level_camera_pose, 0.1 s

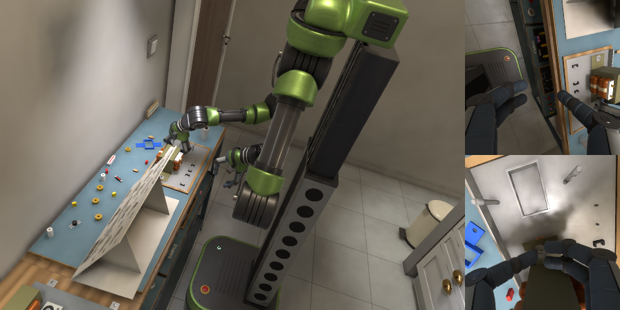R -46 970 1155, 0 100 0, 91 0 -41, 7, tips 0 -15 129, 12 10 130, -12 8 131. L 147 879 943, -33 94 9, -81 -33 48, 43, tips 0 30 145, 12 -30 147, -12 -30 147. Base. Camera 1021, 13 62 77, 98 -21 0
R489742539500600500591500459007t500500500i500500500m500500500 L537720486467594509419467548043t500500500i500500500m500500500 B500500500

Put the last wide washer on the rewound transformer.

R489743538500600500591500459000t500503498i500497498m500497499 L537720486467594508419467548043i500499500
